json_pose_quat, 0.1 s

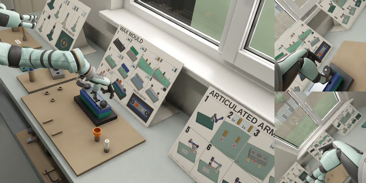R 352 100 502, 20 96 -17, 88 -26 -40, 81, tips 13 -10 103, 18 89 104, 3 90 105. L 617 159 118, 6 -7 -100, -99 -9 -5, 30, tips 13 -10 104, 12 -68 105, 5 -37 62. Camera 419 -736 827, 28 76 -59, 95 -29 9
{"right": {"position": [0.352, 0.100, 0.502], "rotation": [0.499, -0.682, -0.350, -0.404], "gripper": 0.081, "thumb": [0.013, -0.010, 0.103], "index": [0.018, 0.089, 0.104], "middle": [0.003, 0.090, 0.105]}, "left": {"position": [0.617, 0.159, 0.118], "rotation": [0.008, 0.738, -0.674, 0.045], "gripper": 0.030, "thumb": [0.013, -0.010, 0.104], "index": [0.012, -0.068, 0.105], "middle": [0.005, -0.037, 0.062]}}

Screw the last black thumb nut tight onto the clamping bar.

{"right": {"position": [0.352, 0.100, 0.501], "rotation": [0.499, -0.681, -0.350, -0.405]}, "left": {"position": [0.617, 0.159, 0.116], "rotation": [0.004, 0.711, -0.703, 0.011]}}
